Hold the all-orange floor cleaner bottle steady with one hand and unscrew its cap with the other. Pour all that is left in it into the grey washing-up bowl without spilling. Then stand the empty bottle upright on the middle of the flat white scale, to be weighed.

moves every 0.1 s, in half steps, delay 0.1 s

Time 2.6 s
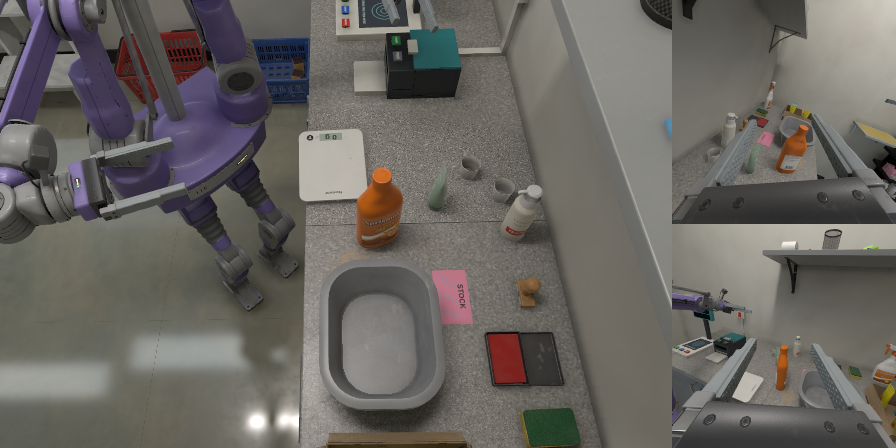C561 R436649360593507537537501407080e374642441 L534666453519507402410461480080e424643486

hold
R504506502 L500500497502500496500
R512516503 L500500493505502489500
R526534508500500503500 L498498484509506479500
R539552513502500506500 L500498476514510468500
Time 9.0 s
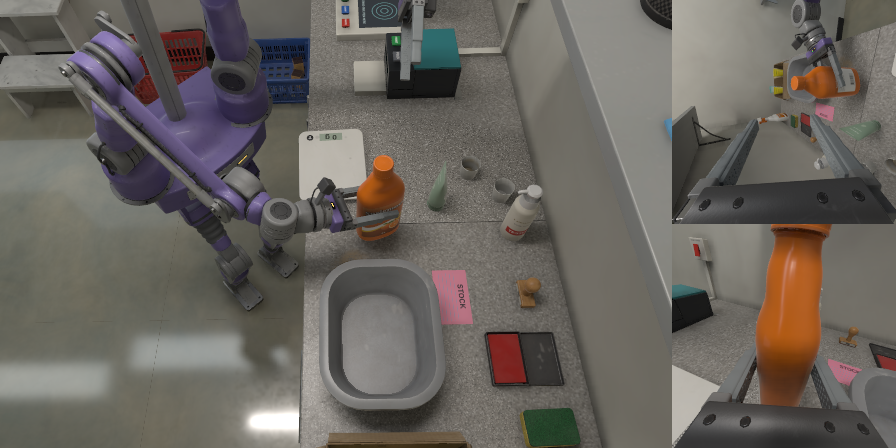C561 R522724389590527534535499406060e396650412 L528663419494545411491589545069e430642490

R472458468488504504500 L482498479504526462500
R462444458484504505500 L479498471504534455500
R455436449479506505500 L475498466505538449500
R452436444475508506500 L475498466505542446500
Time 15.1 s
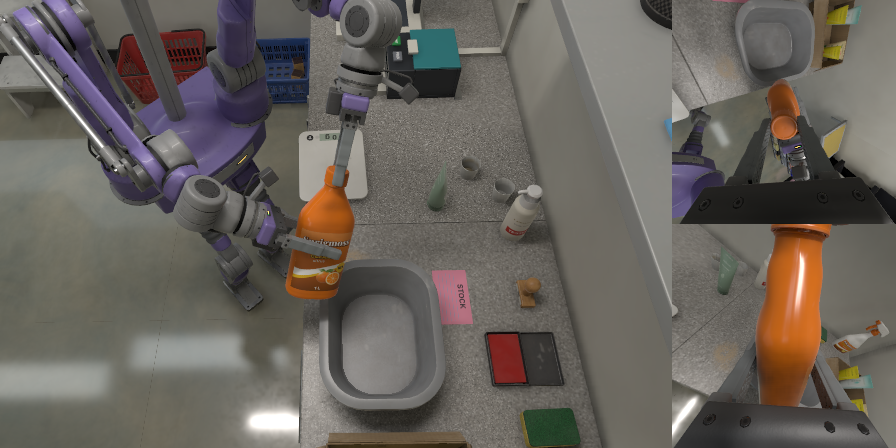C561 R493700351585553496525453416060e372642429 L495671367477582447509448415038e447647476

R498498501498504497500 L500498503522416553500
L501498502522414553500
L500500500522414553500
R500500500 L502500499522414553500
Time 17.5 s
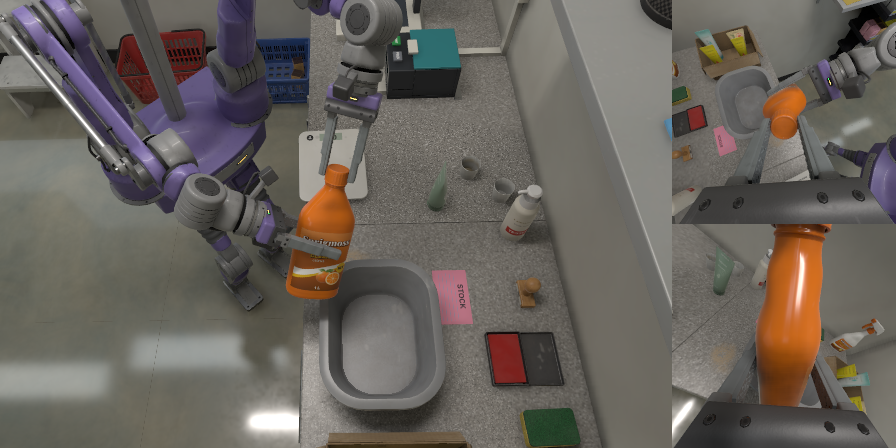C561 R493700351586551493522451415060e372642429 L495671368477582447403487521038e447647476

L502490506512460526500
L502494506505480514500
hold
hold
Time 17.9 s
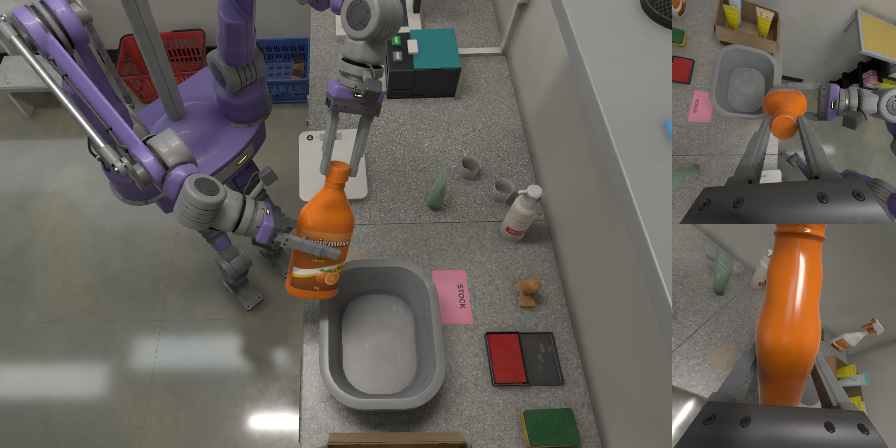C561 R493700351586551493522452415060e372642429 L495669368477582447407466487038e447647476

R500498500500498500500
hold
hold
L502494503
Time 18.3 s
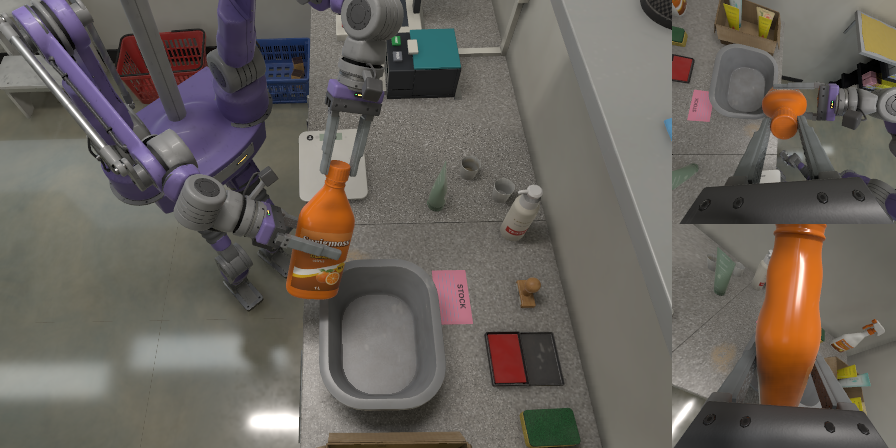C561 R493700351586551494523452416060e372642429 L495669368477582447407466487038e447647477

L504486509
L507478517
L510476525502500499500
L516488533504502495500
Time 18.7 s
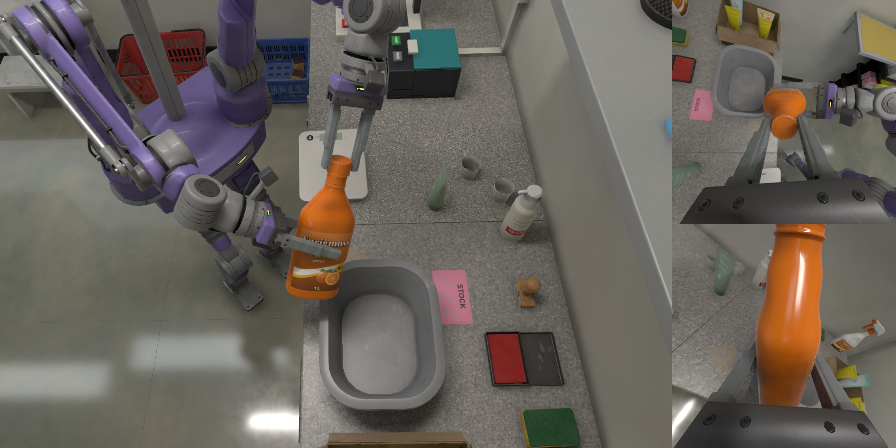C561 R493700351586551494523452416060e372642429 L496667370477582447407466487038e447647476

L525508541504506492500
R498500497500502503500 L530536548506510488500
R499502491498504504500 L535560554510514483500
R498506484498506504500 L537578554513516481500
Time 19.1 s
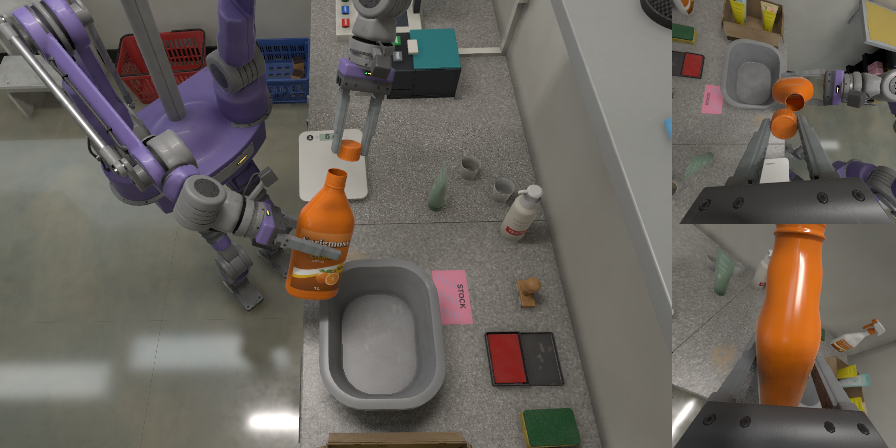C561 R493700350585552494523452415060e372642429 L501668379480584450405471490038e446646479

R496508478498508504500 L538588556514518482500
R495512469496510505500 L538590556514518482500
R496516464498514507500 L540590558514518482500
R494520455496516508500 L540590558515518484500
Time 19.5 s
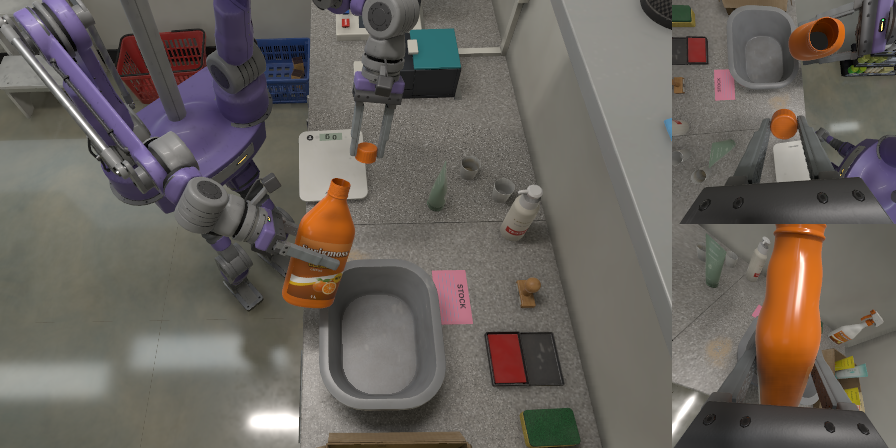C561 R493702346583554488520451415060e373642428 L509686390486591460401485500038e442644484

R495522449497518510500 L540590558517518485500
R494524445497520510500 L538588556518518487500
R493524443495520511500 L538588556516518488500
R491522444495520511500 L538588556516518488500
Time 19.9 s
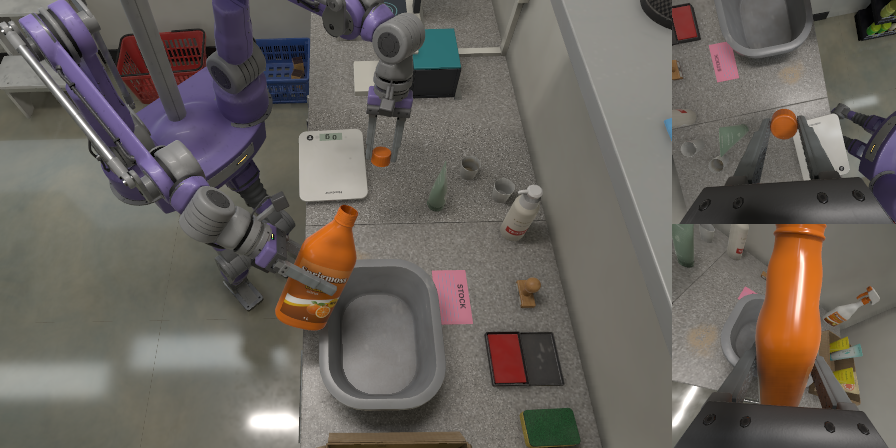C561 R492707335577559477511451413060e376643424 L517706403491596472401495513038e442644485

R493522446495520511500 L540588558517518490500
R493524446495520511500 L540588558517520490500
R493524446495520511500 L538588556519520491500
R493522446495520511500 L536588556517518493500
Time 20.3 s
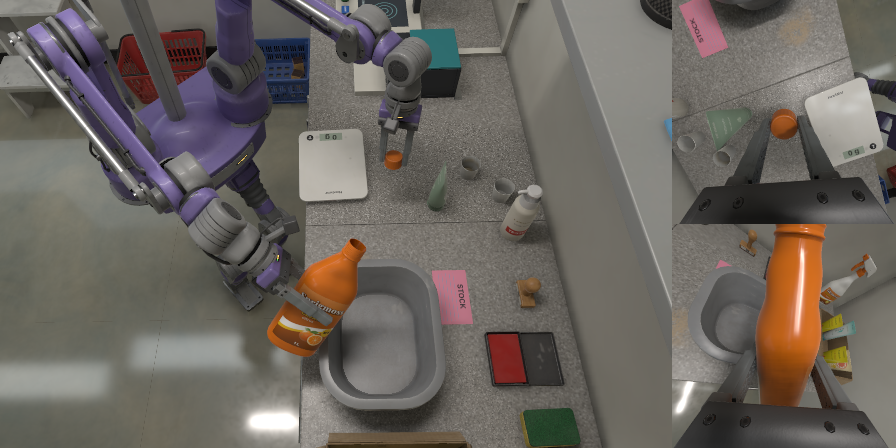C561 R490713323568564465503449414060e381644420 L526725415496599485404500526038e445645484

R492522449495520511500 L536586553517516493500
R491520454497518510500 L530582545514514495500
R493516460498516507500 L521578532510512497500
R494512468498512507500 L513566521507506500500
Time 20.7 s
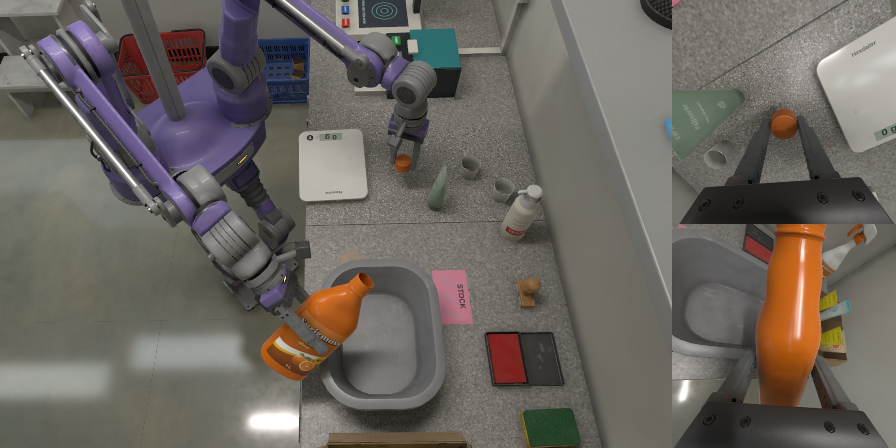C561 R489718312558567454494447415060e385646414 L533744426499600496408501538038e451647480

R494510475496510505500 L505552511504502499500
R495506484498506504500 L502536503502502499500
R497504490500504503500 L500524500
hold
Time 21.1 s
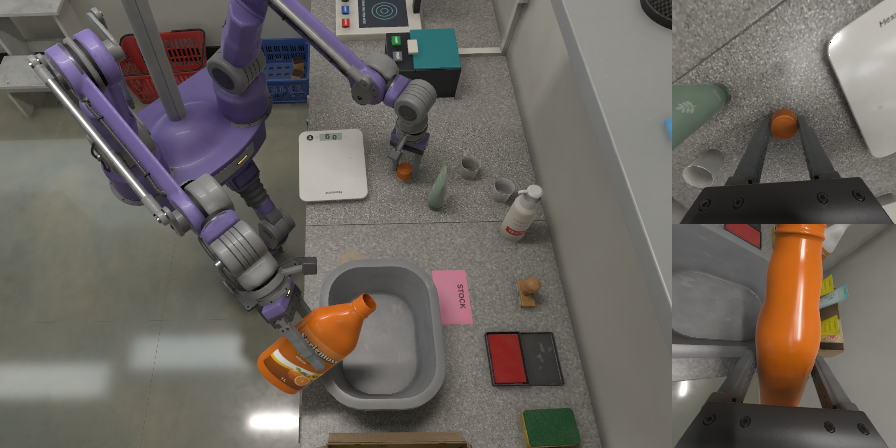C561 R488720306552568449490446417060e388648412 L535756428500600500409500541038e456649477

hold
hold
L498500501
hold
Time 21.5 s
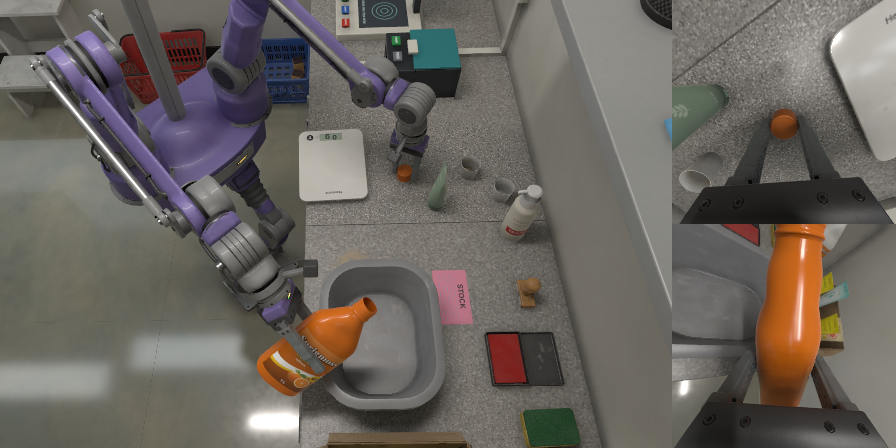C561 R488721305551569449489446417060e388648411 L535757428500600500409500542038e457649477

L500504500
L500510500
L500512500
L500512500
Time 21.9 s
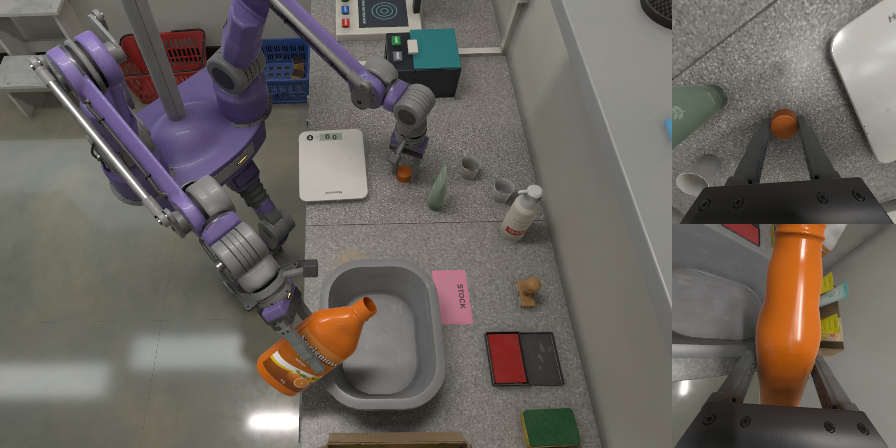C561 R488721305551569449489446417060e388648411 L535758428500600500409500542038e457650476

L500512500
L501512502
L500500500
hold
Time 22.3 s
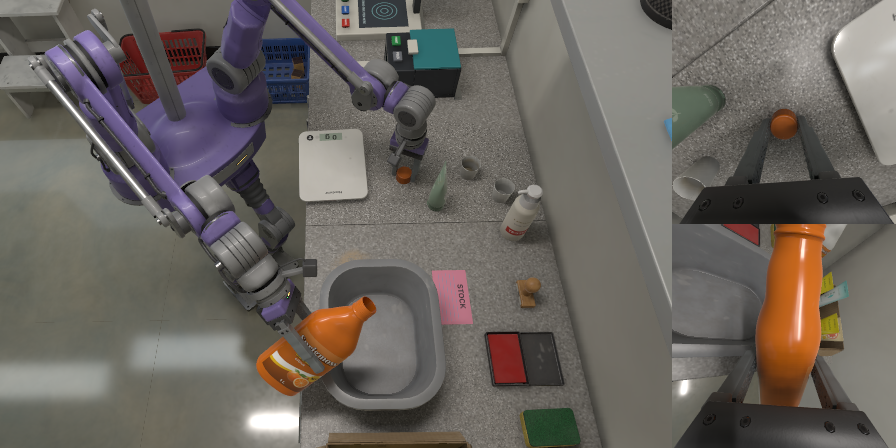C561 R487721306551569449489446417060e388648411 L535759428500600500409500542038e458650476

hold
hold
hold
hold
R497500500498500504500 L501500502500500500522
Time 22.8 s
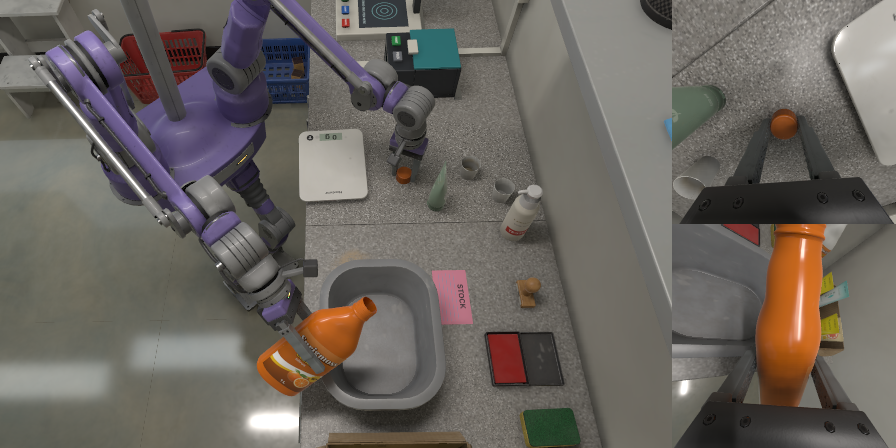C561 R488721305551569449489446417060e388648411 L535759428500600500409500542038e458650476

R493504498494500509500
R486510495492500516500
R482516493489500523500 L500498500
R479520491487500529500 L500490500
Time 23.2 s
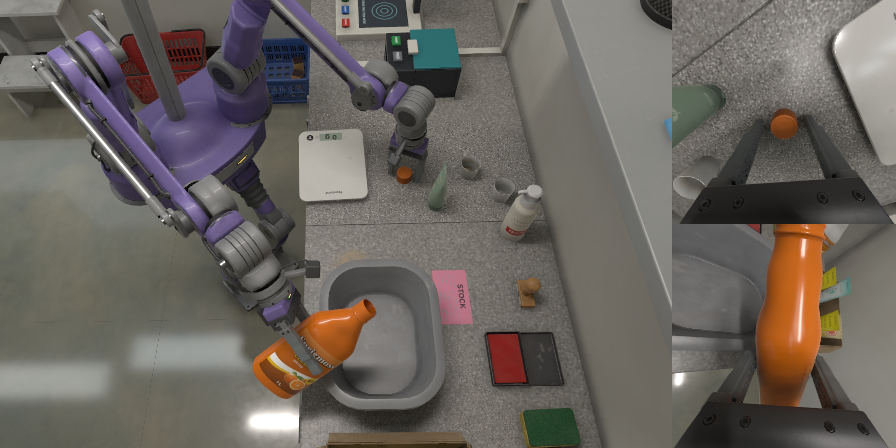C561 R486722305546571446494442419060e389648411 L535759428500600500409500542060e458650476

R477518489485500533500 L500480500
R477514489483500535500 L501464502499500498500
R480508493483500535500 L504448505498500494500
R484502495483500535500 L508438511493500488500
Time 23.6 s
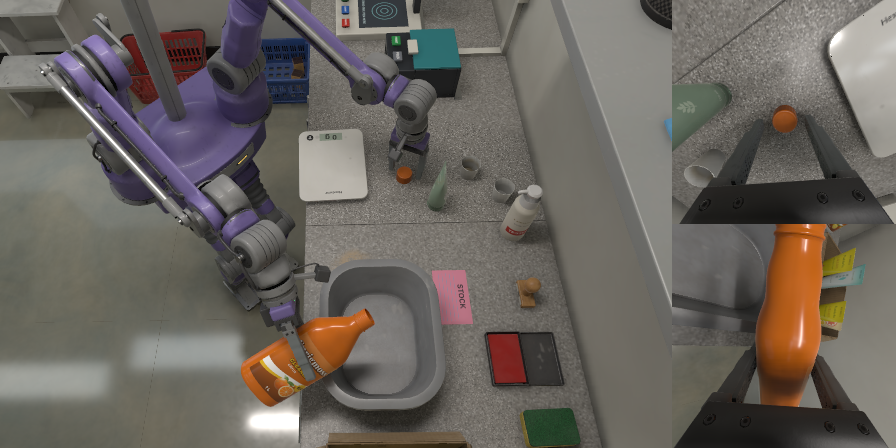C561 R481726302528573438509433426060e391649410 L535754429501600499409501542060e456649477

R486498495485500533500 L515434517490500480500
R488496497487500529500 L521436519488500474500
R490494497487500527500 L524440522485500469500
R493492498489500523500 L526442526485500466500
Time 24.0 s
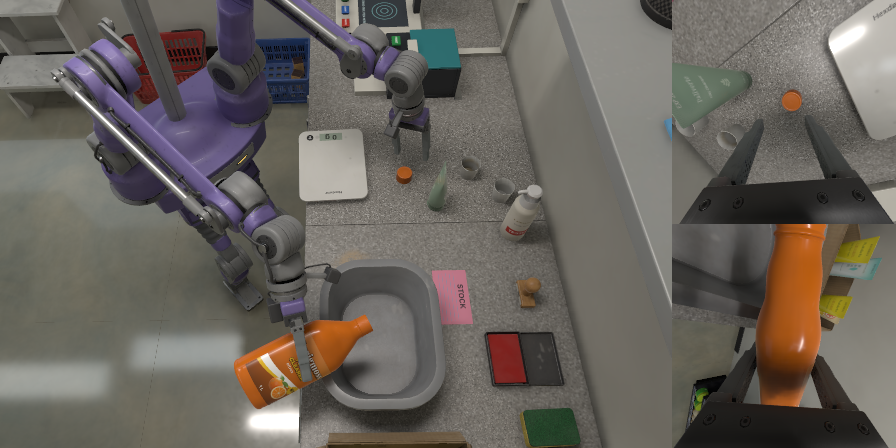C561 R478726301511570430525430433060e395651409 L539740432517598492411518541060e445645484

R497490500490500520500 L526440526484500465500
R498488501491500519500 L528440524484500465500
R498488501491500519500 L526442526484500467500
R500488500490500517500 L524448522486500471500
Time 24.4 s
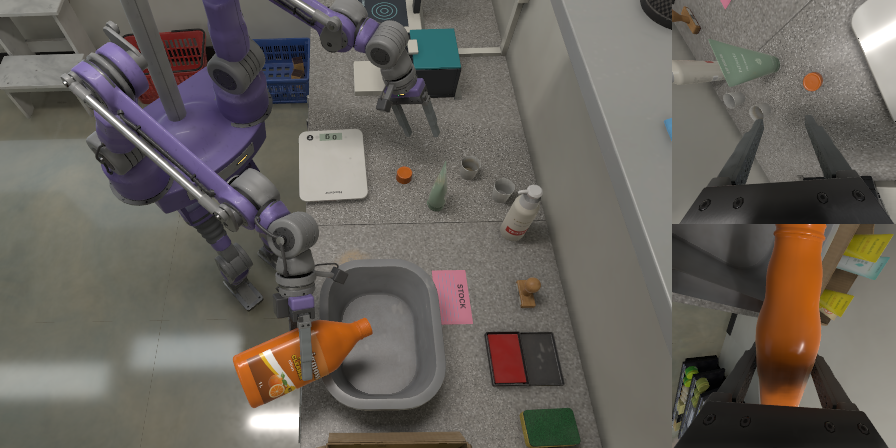C561 R477725301501566425536430438060e398652408 L545727437541589481419545537060e431642492

R501488502490500517500 L519454519488500474500
R501488502492500516500 L513468515491498481500
R501488502493500518500 L509480509495498489500
R504486502491500519500 L505490504498500494500
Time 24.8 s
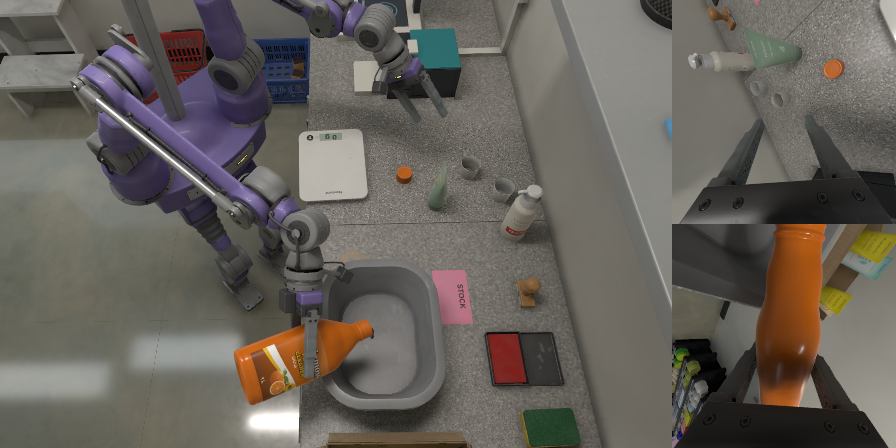C561 R477722301493561421544431443060e401654408 L548719441554580475427560533060e422642496

R504484502490500517500
R504480502490500517500
R505478504493500518500
R508478504493500518500
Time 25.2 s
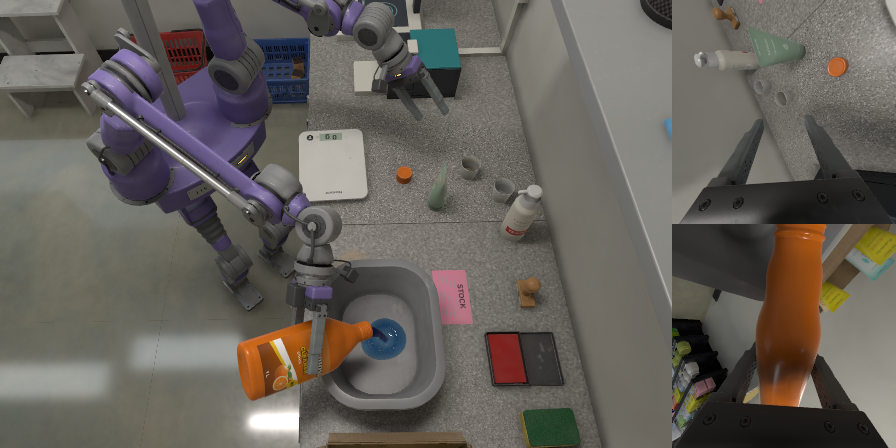C561 R478719301485554417554434448060e404656407 L549718441556579474428562533060e421642496

R508478504491500519500
R508476504490500520500
R509474506490500520500
R512472506488500521500
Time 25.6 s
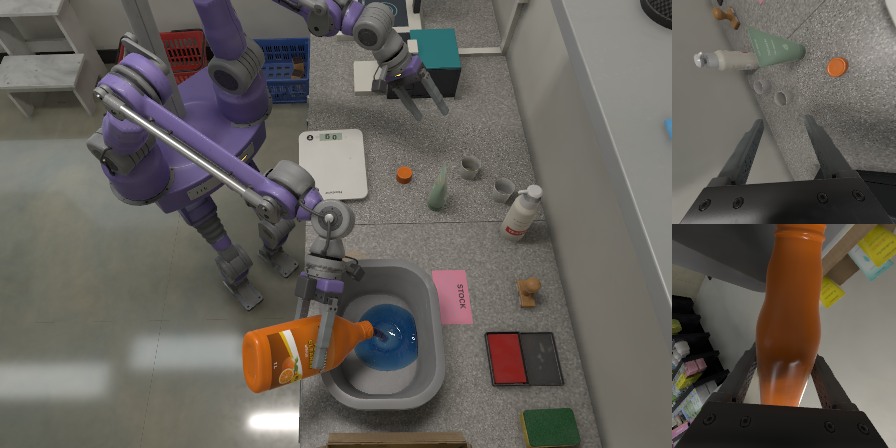C561 R480714302478546414563439452060e407658407 L549718441556579474428561533060e421642496

R515472507489500523500
R515472507488500524500
R515472507488500524500
R517474510488500524500
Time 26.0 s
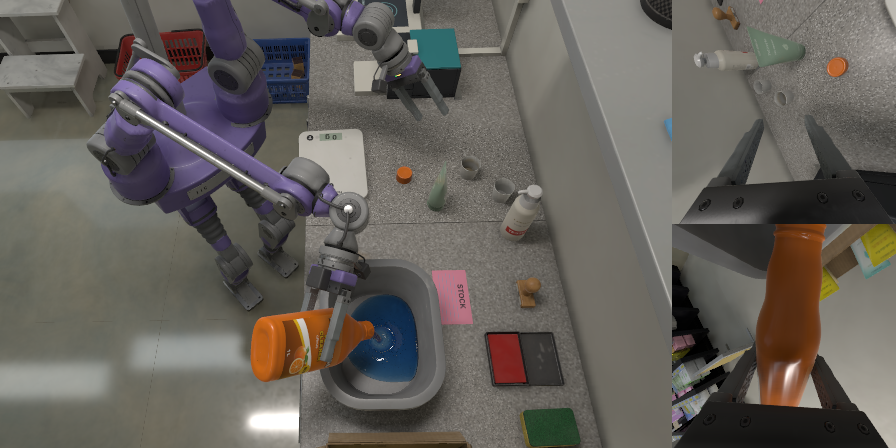C561 R483708303471534410573447457060e412660407 L549718441556579474428561533060e421642496

R520474510489500525500
R521474509489500525500
R521476509488500524500
R520478510488500524500
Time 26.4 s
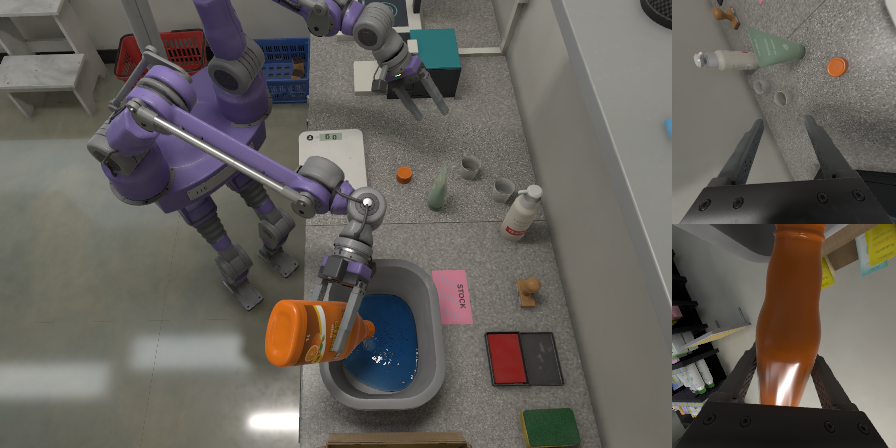C561 R487702305466520408582458461060e417664406 L549718441556579474428561533060e421642496

R520480510488500524500
R520484510490500520500
R519486509491500519500
R515488507493500515500
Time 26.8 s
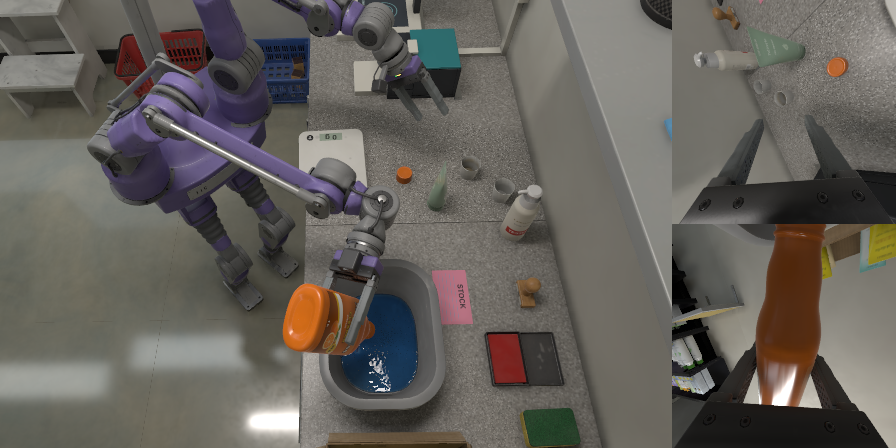C561 R492699308464507407588468464060e421668406 L549718441556579474428561533060e421642496

R514490505494500512500
R512492506495500511500
R512494506495500511500
R511494505494500509500
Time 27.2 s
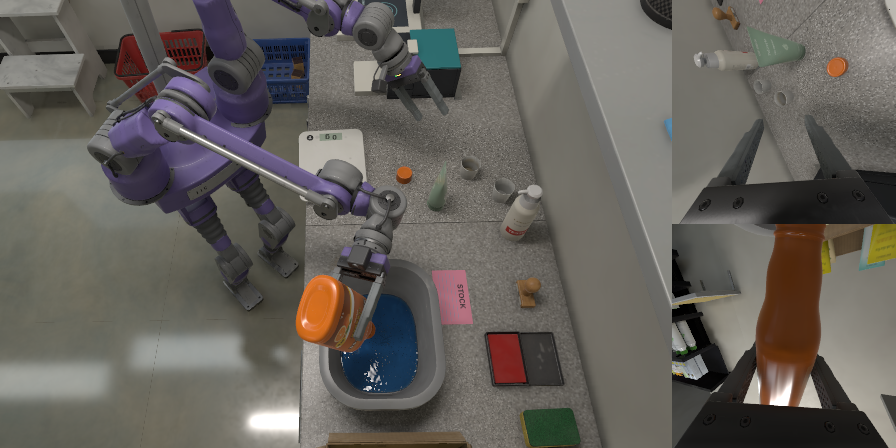C561 R494697309464500407590475465060e424671406 L549718441556579474428561533060e421642496

R511494505494500509500
R511494505495500511500
R512494506495500511500
R512494506494500509500
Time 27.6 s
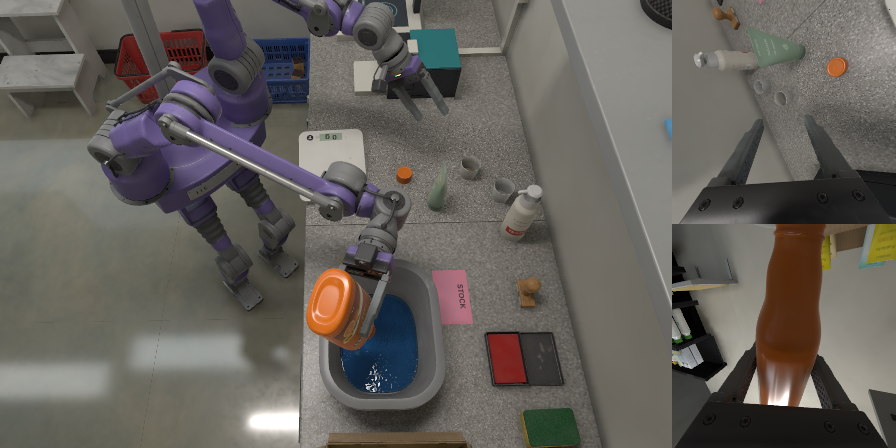C561 R497695310464494407592481465060e426673406 L549718441556579474428561533060e421642496

R511496505496500508500
R508496504496500508500
R508496504496500508500
hold
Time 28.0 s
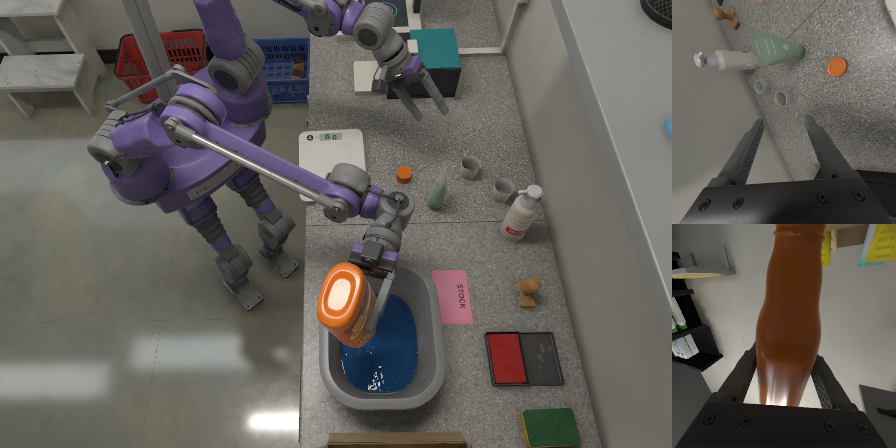C561 R499695311464488407593486466060e428675406 L549718441556579474428561533060e421642496

R503498500498500504500
hold
hold
R500500500
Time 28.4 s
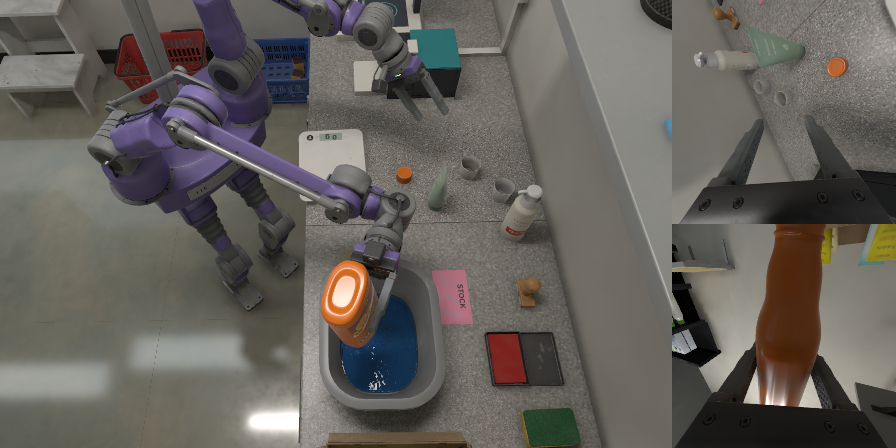C561 R500694311465486407593487466060e428676406 L549718441556579474428561533060e421642496

hold
hold
hold
hold
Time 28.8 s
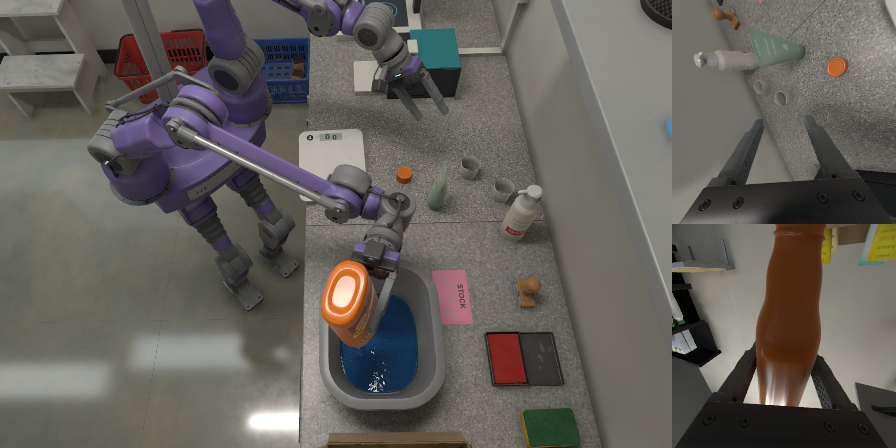C561 R500694311465486407593487466060e428676406 L549718441556579474428561533060e421642496

hold
hold
hold
hold
